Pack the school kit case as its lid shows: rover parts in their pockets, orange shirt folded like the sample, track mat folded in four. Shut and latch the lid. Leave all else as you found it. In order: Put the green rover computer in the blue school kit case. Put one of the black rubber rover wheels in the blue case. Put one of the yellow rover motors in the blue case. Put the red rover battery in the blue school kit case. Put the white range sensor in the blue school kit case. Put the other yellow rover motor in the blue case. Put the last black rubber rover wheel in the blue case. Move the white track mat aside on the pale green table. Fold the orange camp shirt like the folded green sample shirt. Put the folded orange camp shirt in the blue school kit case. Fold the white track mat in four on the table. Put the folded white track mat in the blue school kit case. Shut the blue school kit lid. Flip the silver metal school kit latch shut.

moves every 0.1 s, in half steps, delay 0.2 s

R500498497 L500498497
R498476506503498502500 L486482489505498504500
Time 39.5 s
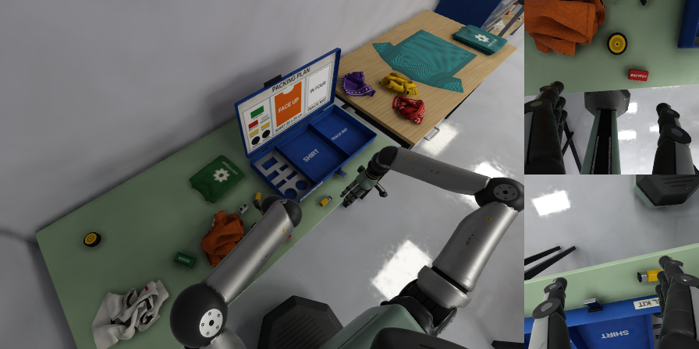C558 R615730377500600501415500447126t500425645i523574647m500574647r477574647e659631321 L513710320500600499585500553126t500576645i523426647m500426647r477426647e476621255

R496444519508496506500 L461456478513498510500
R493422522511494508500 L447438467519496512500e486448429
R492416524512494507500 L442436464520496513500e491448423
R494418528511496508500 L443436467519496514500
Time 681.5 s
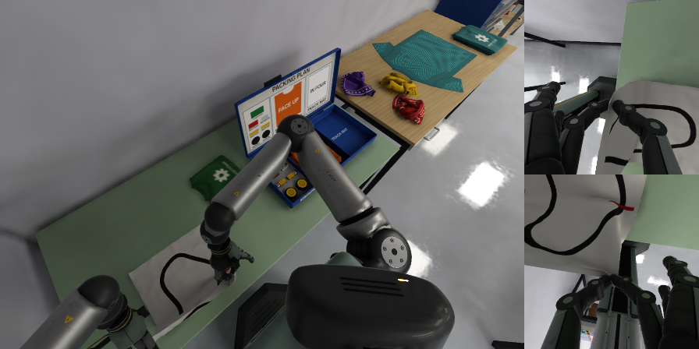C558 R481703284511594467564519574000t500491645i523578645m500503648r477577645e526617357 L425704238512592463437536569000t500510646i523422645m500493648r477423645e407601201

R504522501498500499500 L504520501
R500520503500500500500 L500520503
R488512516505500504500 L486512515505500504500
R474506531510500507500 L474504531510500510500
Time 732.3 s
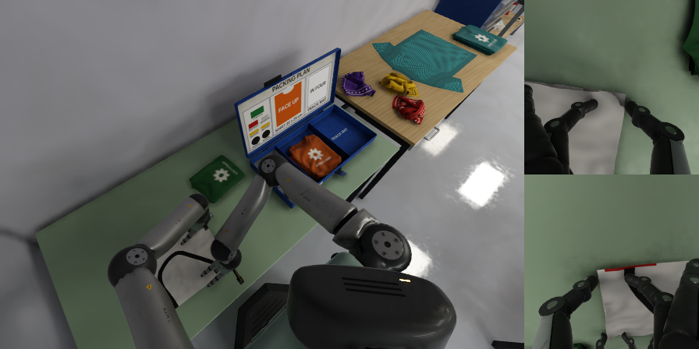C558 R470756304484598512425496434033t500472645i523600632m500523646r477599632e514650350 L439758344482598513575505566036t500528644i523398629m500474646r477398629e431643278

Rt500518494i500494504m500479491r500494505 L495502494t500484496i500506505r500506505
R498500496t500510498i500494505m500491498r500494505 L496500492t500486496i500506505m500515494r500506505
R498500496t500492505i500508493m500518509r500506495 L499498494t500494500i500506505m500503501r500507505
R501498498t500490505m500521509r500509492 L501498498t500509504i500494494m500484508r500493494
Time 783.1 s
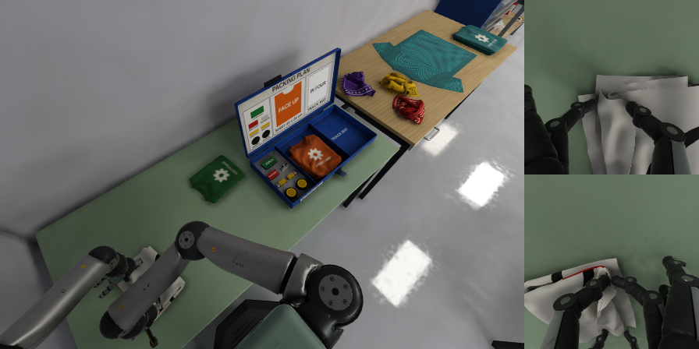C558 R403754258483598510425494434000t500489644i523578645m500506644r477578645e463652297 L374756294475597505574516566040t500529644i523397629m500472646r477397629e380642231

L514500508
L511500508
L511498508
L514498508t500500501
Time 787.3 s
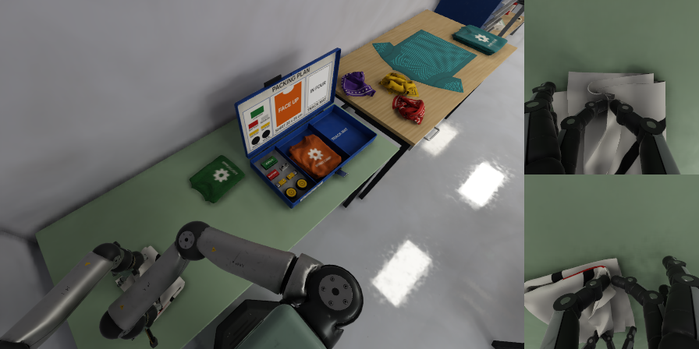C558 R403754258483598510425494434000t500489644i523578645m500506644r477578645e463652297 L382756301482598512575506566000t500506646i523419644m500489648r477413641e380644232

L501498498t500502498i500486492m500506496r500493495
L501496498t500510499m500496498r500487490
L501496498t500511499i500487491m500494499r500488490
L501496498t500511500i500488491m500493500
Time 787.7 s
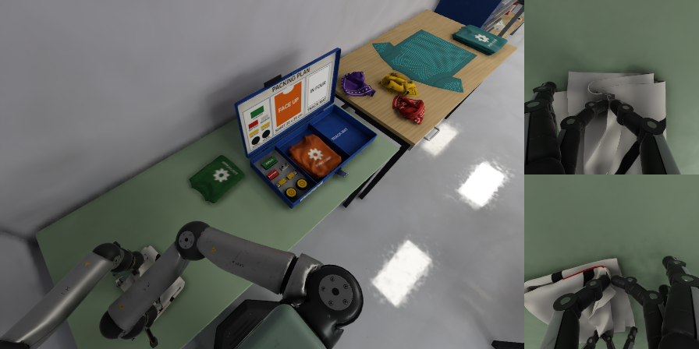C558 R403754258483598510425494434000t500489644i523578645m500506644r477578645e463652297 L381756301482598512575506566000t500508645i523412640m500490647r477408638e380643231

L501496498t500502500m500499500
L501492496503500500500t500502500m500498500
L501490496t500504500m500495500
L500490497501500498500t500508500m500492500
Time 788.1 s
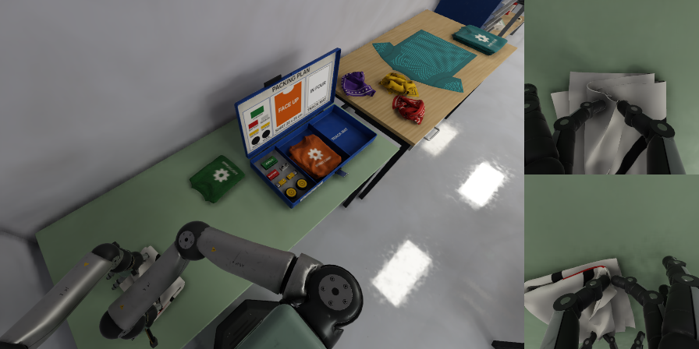C558 R403754258483598510425494434000t500489644i523578645m500506644r477578645e463652297 L381755300482598512575505566015t500517645i523398630m500485646r477398629e379643230

L498490496t500510500m500490500
L499490494501500498500
L499490494
L499490494501500498500
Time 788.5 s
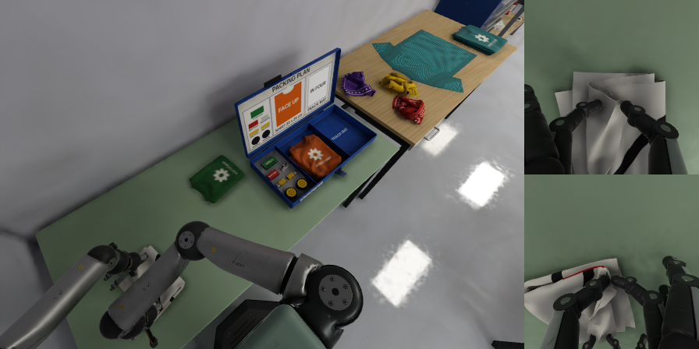C558 R403754258483598510426494434000t500489644i523578645m500506644r477578645e463652297 L380753300483598513575504566031t500525645i523398629m500476646r477398629e378642228

L501492496501500498500t500502500m500499500
L498494496502500497500t500505500m500496500
L498498496502500497500t500507500m500494500
L499500494504502498500
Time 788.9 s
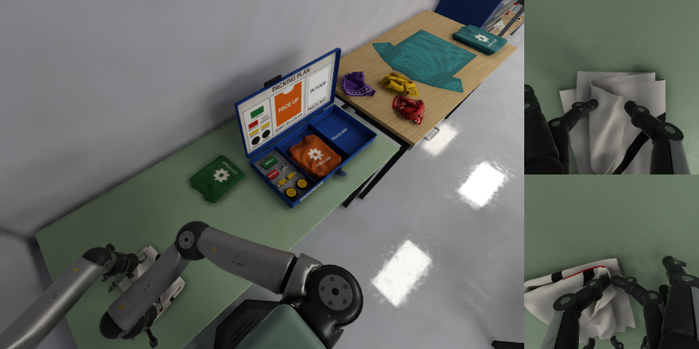C558 R403754258483598510425494434000t500489644i523578645m500506644r477578645e463652297 L380752299485598515575502566037t500528645i523398629m500473646r477398629e377641226

L499500494504502498500
L498500493502500497500
L499502494502500497500m500499500
L502504497
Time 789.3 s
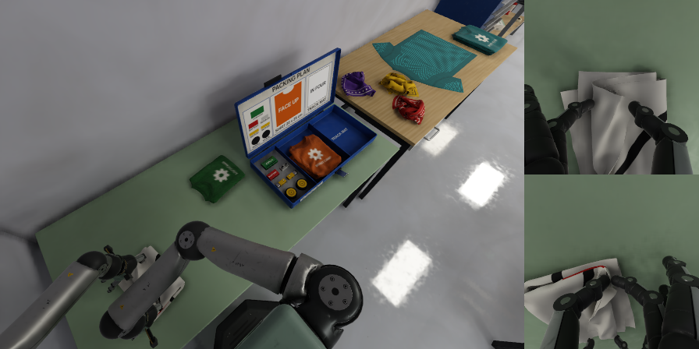C558 R403754258483598510425494434000t500489644i523578645m500506644r477578645e463652297 L379752298487598517576498566049t500534645i523398629m500468646r477398629e375641223

L503506500
L503508500
L503510500
L503510500
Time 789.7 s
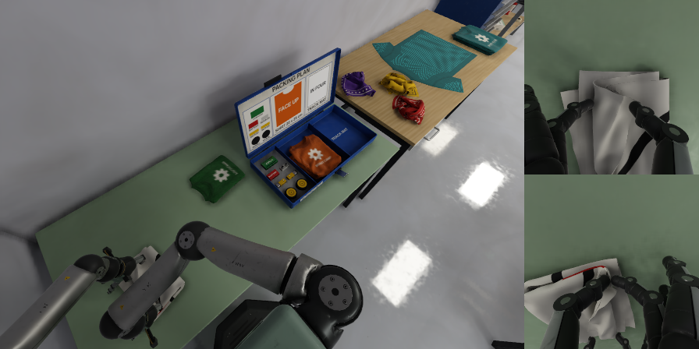C558 R403754258483598510425494434000t500489644i523578645m500506644r477578645e463652297 L379754297489598518576497565050t500534645i523398629m500467646r477398629e375642222

L503508500
L503506500
L503506500
hold
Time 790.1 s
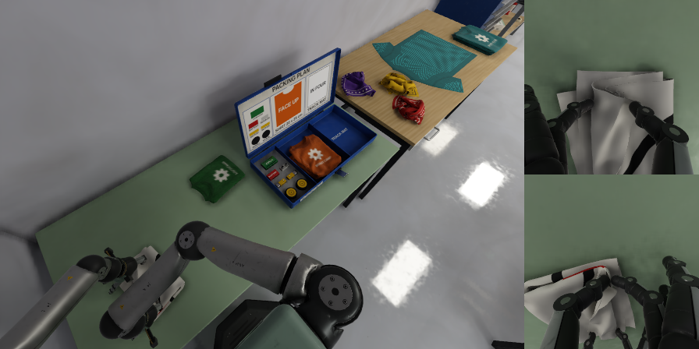C558 R403754258483598510425494434000t500489644i523578645m500506644r477578645e463652297 L379756297489598518575497565050t500534645i523398629m500467646r477398629e375644223

hold
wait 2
L504498501t500499500m500501500
L506498502t500494499i500501501m500509499r500501502
L505498504t500488498i500504504m500518496r500504503
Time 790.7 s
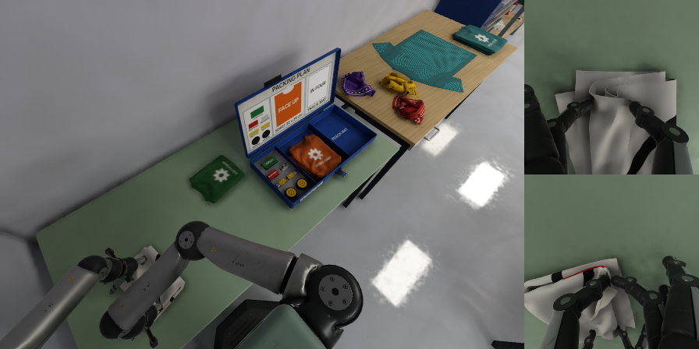C558 R403754258483598510425494434000t500489644i523578645m500506644r477578645e463652297 L379757297489598518576497565050t500534645i523398629m500467646r477398629e376644223

L505498504t500483496i500507506m500523493r500506505
L506498502t500484496i500507506m500520494r500506505
L506498502t500487497i500507505m500514496r500506505
L506498502t500493499i500507505m500505500r500507505
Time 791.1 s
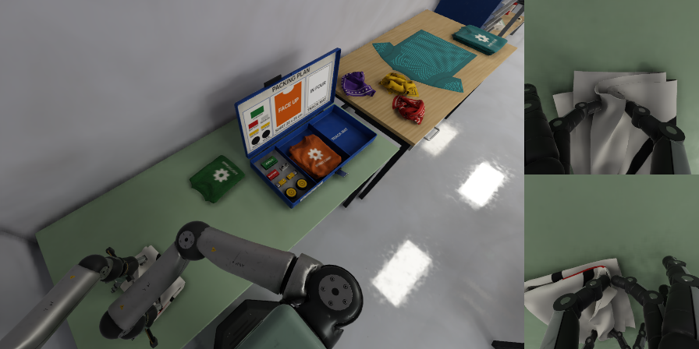C558 R403754258483598510425494434000t500489644i523578645m500506644r477578645e463652297 L379757298489598518576497565018t500522643i523402634m500487642r477402633e376644224

L506498502t500497501m500500502
L506498502t500500502i500499499m500496503r500501500
L506498502t500504503i500492494m500493504r500493495
L506498502t500506503i500490492m500490504r500490493
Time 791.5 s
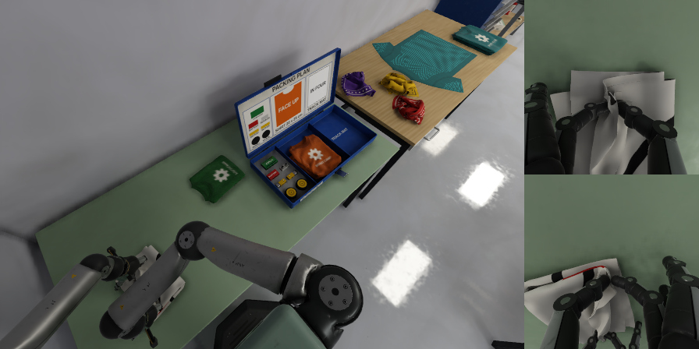C558 R403754258483598510425494434000t500489644i523578645m500506644r477578645e463652297 L380757299489598518576497565005t500515642i523410639m500492642r477409638e376645224

L506498502t500504502i500490492m500494503r500490493
L506498502t500501501i500494495
Lt500499500
L506498502t500498499m500504499
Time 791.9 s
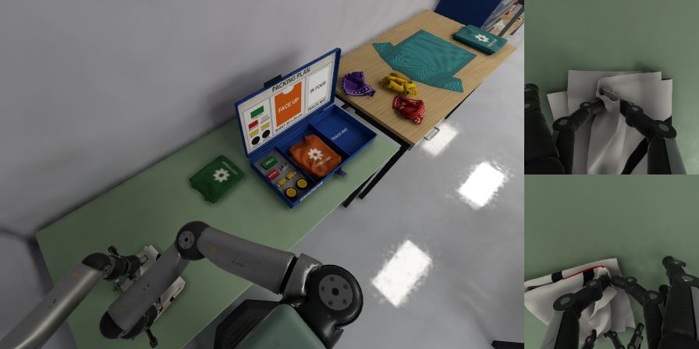C558 R403754258483598510425494434000t500489644i523578645m500506644r477578645e463652297 L381757299489598518576497565018t500519645i523399630m500483646r477398630e377645225

L506500502t500492497i500503502m500513495r500501501
L506498502t500487495i500506505m500520491r500504503
L506498502t500487495i500506505m500519492r500507506
L505498504t500489496i500506505r500507505
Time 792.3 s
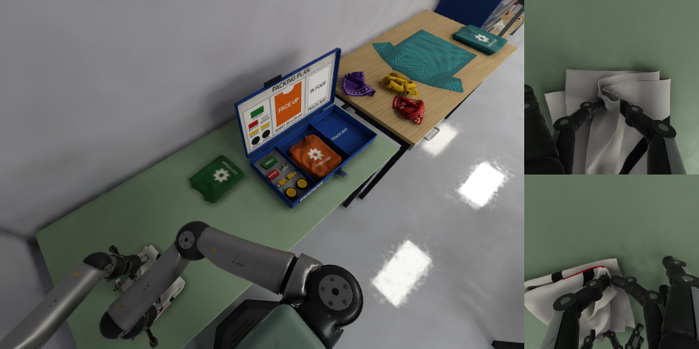C558 R403754258483598510425494434000t500489644i523578645m500506644r477578645e463652297 L381757300489598518575497566007t500515643i523399631m500490644r477400631e377645225

Rt500507497 L505498504i500506505r500506505
L506498502i500507505m500514494r500507505
L506498502t500489496i500507505r500507504
Lr500504503
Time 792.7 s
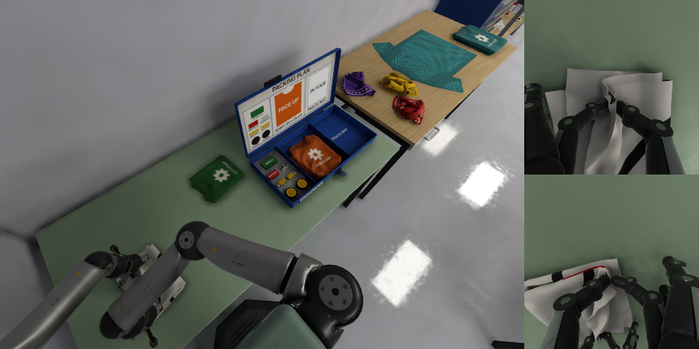C558 R403754258483598510425494434000t500489644i523578645m500507644r477578645e463652297 L382757300489598518576497565002t500512643i523406637m500493643r477408638e377645226

Li500504502m500515493r500503502
Li500501501r500503502
Li500502501r500501500
Li500502501
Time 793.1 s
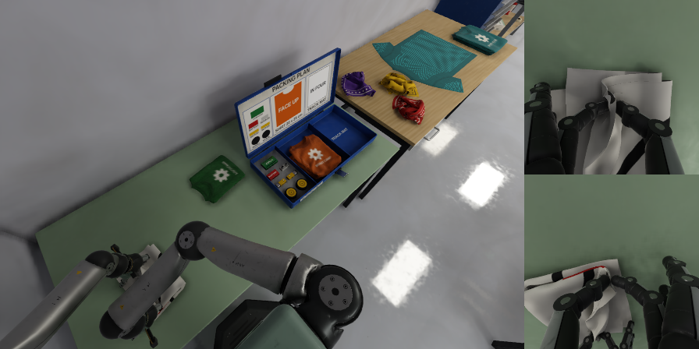C558 R403754258483598510425494434000t500489644i523578645m500507644r477578645e463652297 L382757301489598518576497565002t500512643i523413641m500492644r477414642e377645226

Li500501501r500501500
Lt500489495i500502501r500503502
Li500501500r500505502
Li500499499r500503502
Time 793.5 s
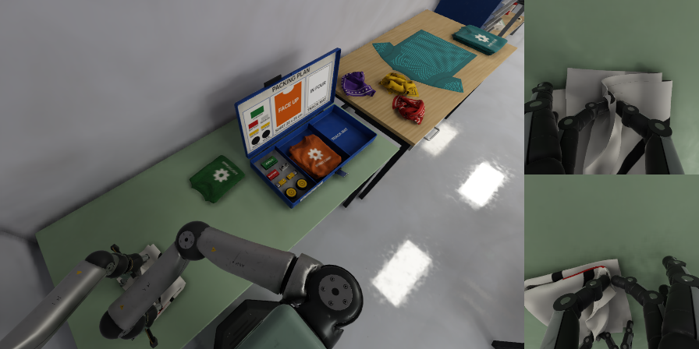C558 R403754258483598510425494434000t500489644i523578645m500507644r477578645e463652297 L382757301489598518576497565002t500512643i523414642m500492644r477416642e377645226

Li500501500r500502501
Li500503502r500502501
Li500504502r500501500
Lr500501500
R504498501 Lr500502500
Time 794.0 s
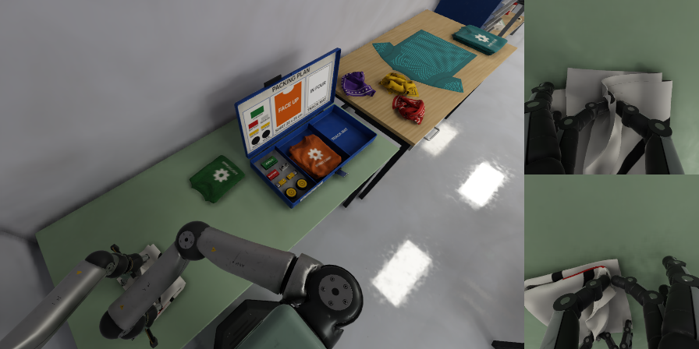C558 R403754258483598510425494434000t500489644i523578645m500507644r477578645e463652297 L382757301489598518576497565002t500512643i523417643m500492644r477419644e377645226

R509490502 L504494501500498500500i500502500r500503501
R514482505503498500500 L506488505i500502501
R516478509e503478512 L508484506499498502500i500503501
R517478508500498500500 L506484505498496503500
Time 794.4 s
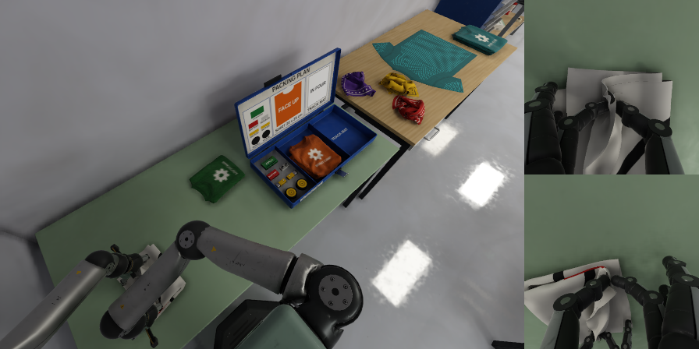C558 R404753258483598510425494434000t500489644i523578645m500506644r477578645e463652297 L382757301489598518575497566002t500512643i523420644m500492644r477421644e377645226

R516478509500498500500 L506486505
R517480510501498498500 L505486506499496502500
R522480511501496498500 L508484509499496502500
R526482515 L510484510499496502500
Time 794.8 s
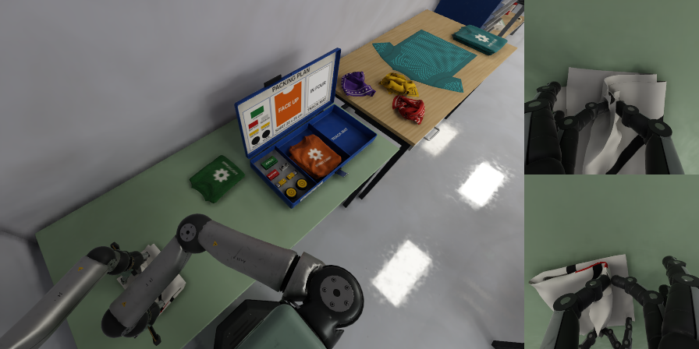C558 R407748260483598511427495432000t500489644i523578645m500507644r477578645e464647301 L384754302487598516574499568002t500512643i523423645m500492644r477422645e378643229

R527482518500496500500 L512486511500494500500
R528482516501496498500 L513486512500494500500
R528482516503496500500 L512484511499496502500
R525484517500496500500 L510486510499496502500
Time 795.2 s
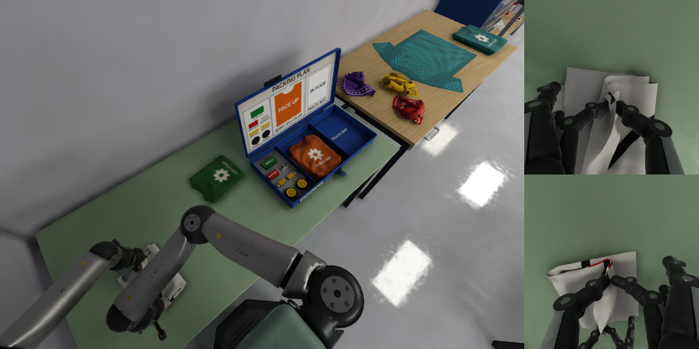C558 R412744263484598511429496430000t500489644i523578645m500507644r477578645e467644307 L385751304486598515571499571002t500512643i523423645m500492644r477422645e380642231

R517488510500496500500 L508490506
hold
L503498500
hold
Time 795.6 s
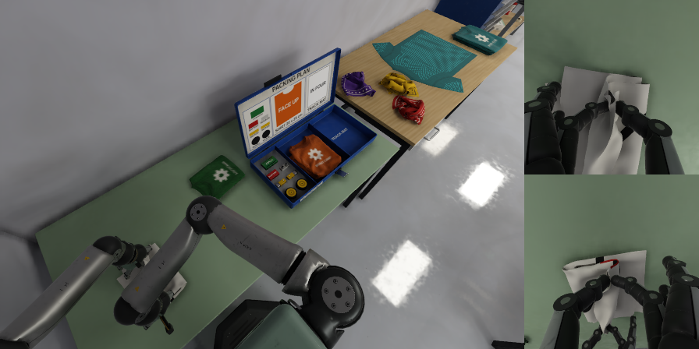C558 R417741266483598511431497428000t500489644i523578645m500507644r477578645e469643311 L387749306485598514569500572002t500512643i523423645m500492644r477422645e381641233

hold
hold
hold
hold
R517492520500498500500 L510494510500498500500
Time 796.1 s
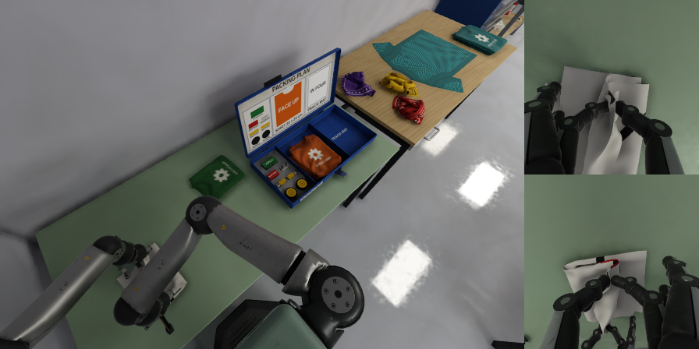C558 R416742266484598511431497428000t500489644i523578645m500507644r477578645e469643310 L387749306485598514569500572002t500512643i523423645m500492644r477422645e381641233

R534484541 L517488520501496498500
R541478551500496500500e534468548 L521486526
R541480551e531450539 L519486524500496500500
R540480550501496498500e534460538 L519488522500496500500
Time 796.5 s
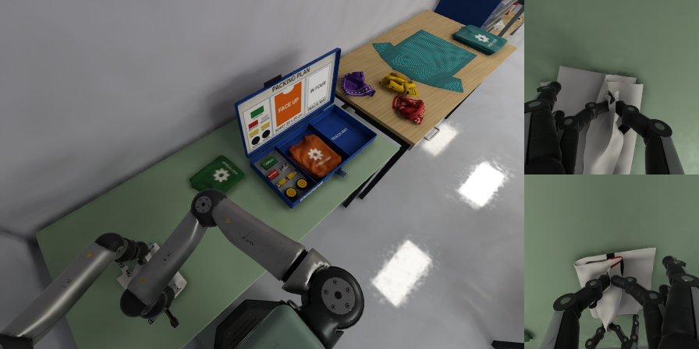C558 R422739273484598511432497427000t500489644i523578645m500507644r477578645e474639318 L389747310485598515568499573002t500512643i523423645m500492644r477422645e383641236

R538480549501494498500e543472545 L517488520500496500500
R537480551 L517486523503496500500
R538484549501496498500 L517488523503494500500
R539494552501496498500 L519494524
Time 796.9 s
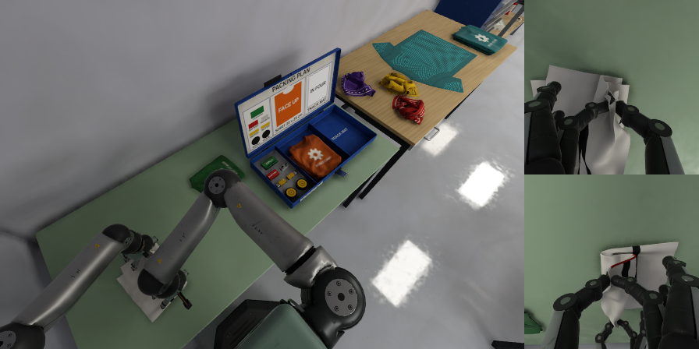C558 R430735284483598511435497424000t500489644i523578645m500507644r477578645e483631327 L393745315485598515566498576002t500512643i523423645m500492644r477422645e386640240

R542506554500496500500 L522504527500496500500
R542514554500496500500 L522508527
R542514554 L522508527500498500500
R540514553501498498500 L521506526501496498500
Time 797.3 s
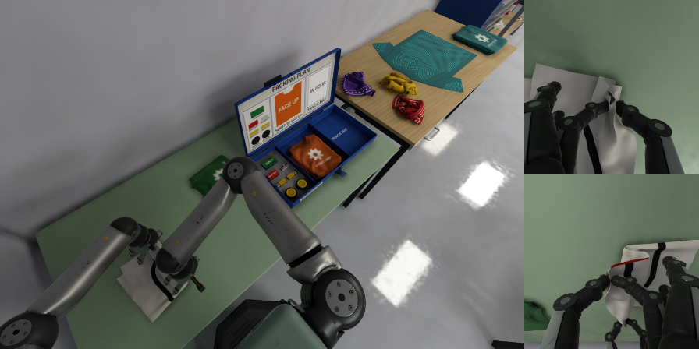C558 R439736296483598511437498422000t500489644i523578645m500507644r477578645e495631336 L397745321485598514563498577002t500512643i523423645m500492644r477422645e391642246

R540512553501496498500 L521506526
R540512553 L521506526502496501500
R540514550500496500500 L522508524502496501500
R529518537 L518510519
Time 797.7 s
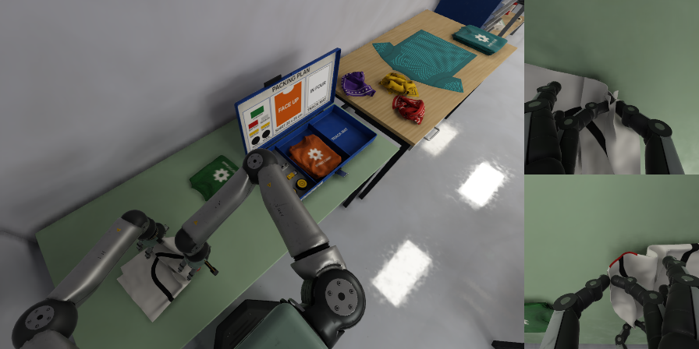C558 R448739309484598511439499421000t500489644i523578645m500507644r477578645e507632343 L402747327485598515561497579002t500512643i523423645m500492644r477422645e397644251

R517520523 L512510514
R511522516 L510512510
R511522516 L508514509500498500500
R512522517503500500500 L510514510
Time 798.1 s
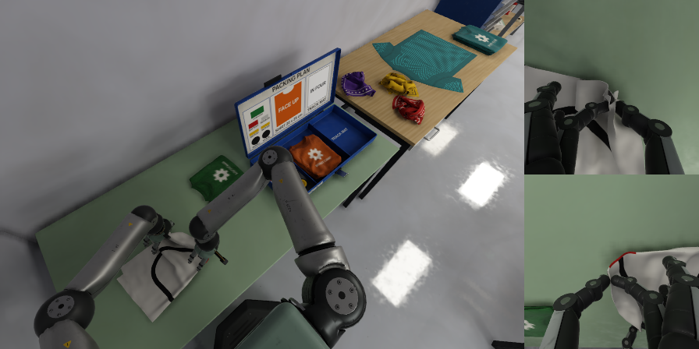C558 R452744316484598510440498420000t500489644i523578645m500507644r477578645e515635346 L405750332485598515560497580002t500512643i523423645m500492644r477422645e402647255

R514522515 L510512510
R514524515500498500500 L510512510
R512522517 L510512510
R512522517 L512514511501498498500
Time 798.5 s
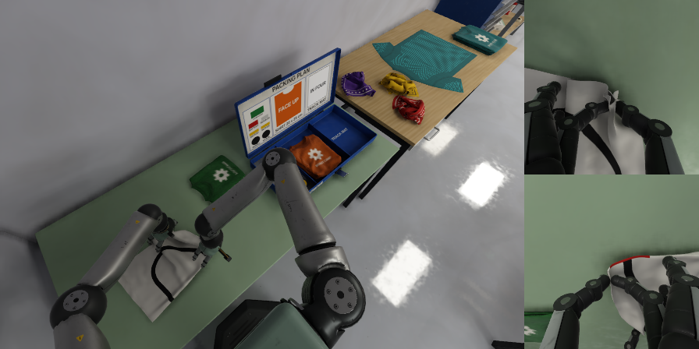C558 R455749320484598511441499420000t500489644i523578645m500507644r477578645e518639347 L407753334485598514560497580002t500512643i523423645m500492644r477422645e407650258

R512520514 L510512510
R508512506
R502502501 L501500498
hold
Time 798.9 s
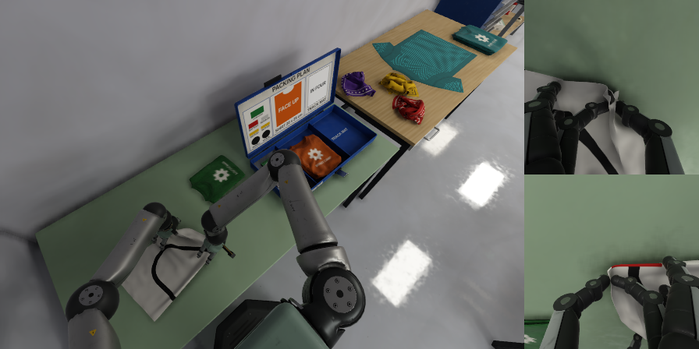C558 R458753323484598511441499419000t500489644i523578645m500507644r477578645e521641348 L409756337486598514559497581002t500512643i523423645m500492644r477422645e411652260

R500498497
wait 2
R500498497 L499500494
R498498496 L498500493
hold
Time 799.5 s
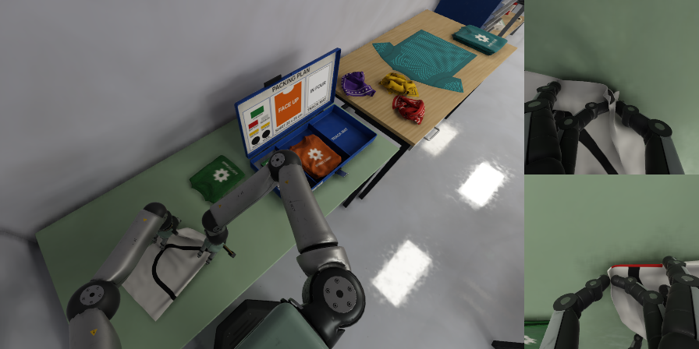C558 R458753323484598511441499419000t500489644i523578645m500507644r477578645e521641348 L409756337485598515559497581002t500512643i523423645m500492644r477422645e411652260

hold
hold
L502498501
L505498504499500502500
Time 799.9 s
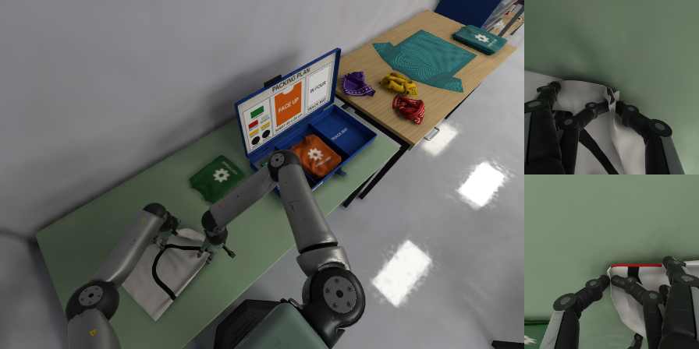C558 R457753323484598511441499419000t500489644i523578645m500507644r477578645e521641348 L409756337485598515559497581002t500512643i523423645m500492644r477422645e410652259

R500498497 L508500506
L508500506
L506500505499498502500
L508498503
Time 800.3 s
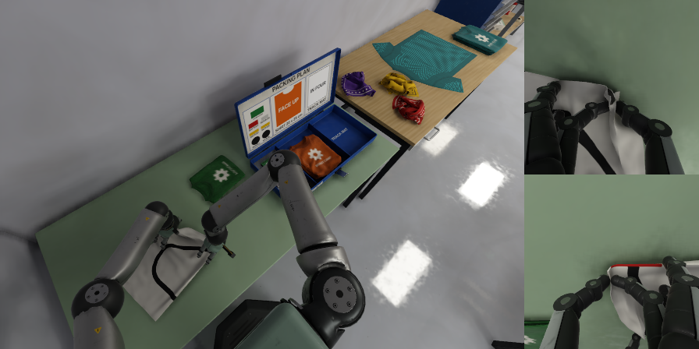C558 R457753323484598511441499419000t500489644i523578645m500507644r477578645e521641348 L410756338485598514559498581002t500512643i523423645m500492644r477422645e414653261

L504498501
L501498498502500501500
hold
hold
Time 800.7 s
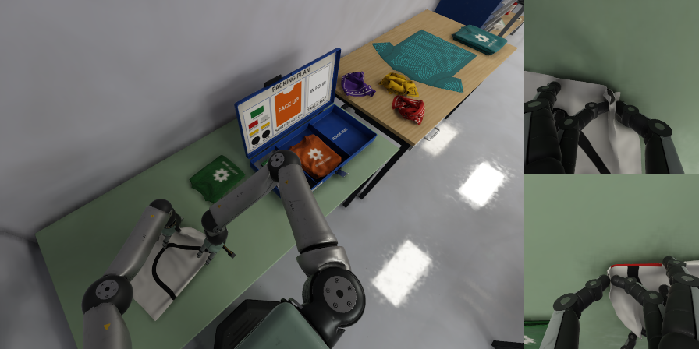C558 R457753323484598511441499419000t500489644i523578645m500507644r477578645e521641348 L411756340484598513558499581002t500512643i523423645m500492644r477422645e417654263

hold
hold
L501500496
L501502496
L501502496
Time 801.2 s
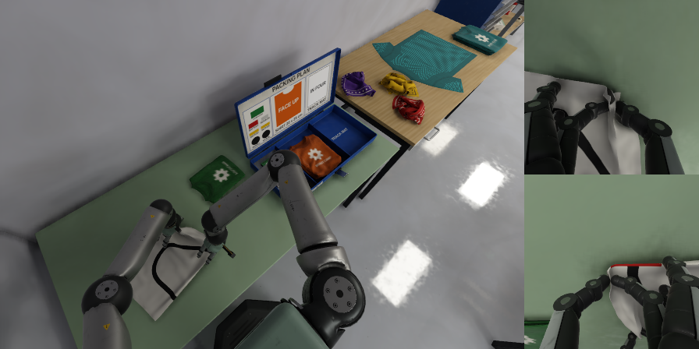C558 R457753323484598511441499419000t500489644i523578645m500507644r477578645e521641348 L411757340484598514558499581002t500512643i523423645m500492644r477422645e417654262

L501502496
L500504497
L500504497
L500498497
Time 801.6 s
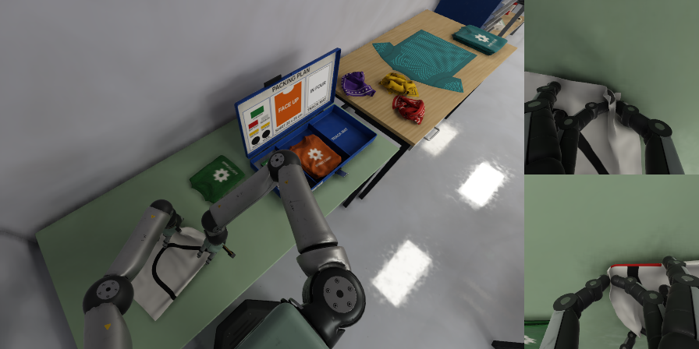C558 R457753323484598511441499419000t500489644i523578645m500507644r477578645e521641348 L411757340483598513559499581002t500512643i523423645m500492644r477422645e417654263

L499498494
hold
L498498496
hold
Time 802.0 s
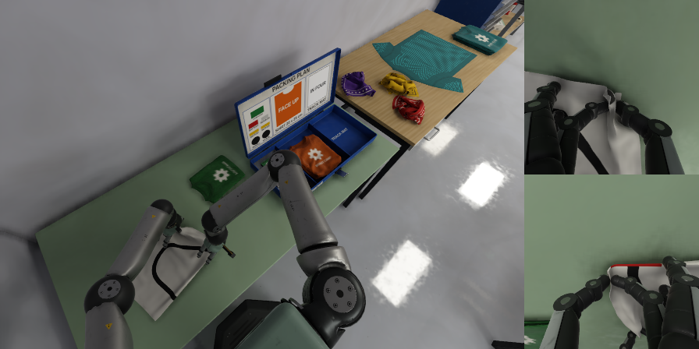C558 R457754323484598511441499419000t500489644i523578645m500507644r477578645e521641348 L411757340483598513559499581002t500512643i523423645m500492644r477422645e418654263

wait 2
L501498498500500500500t500491497i500496498m500512495r500497499
L504498501t500499499i500485492m500502499r500488493
L504500501t500504501i500482490m500494502r500479487
L504498501t500509502i500483489m500489503r500483489
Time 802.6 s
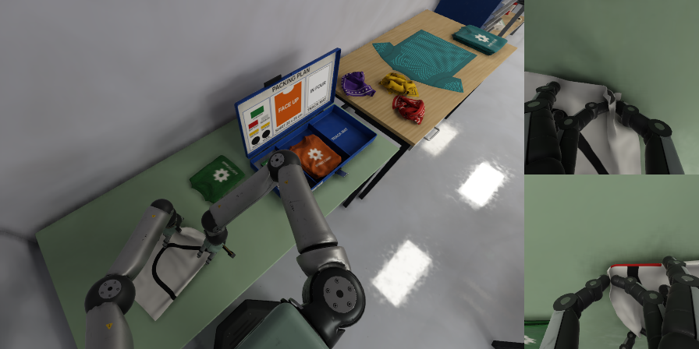C558 R457753323484598511441499419000t500489644i523578645m500507644r477578645e521641348 L411757340483598513558499581002t500512643i523418643m500492644r477418643e418654263

L504498501t500506502i500487490m500492503r500489492
L504498501t500506501m500493501r500494495
L503498500t500502500m500498500
L503498500t500504500m500496500
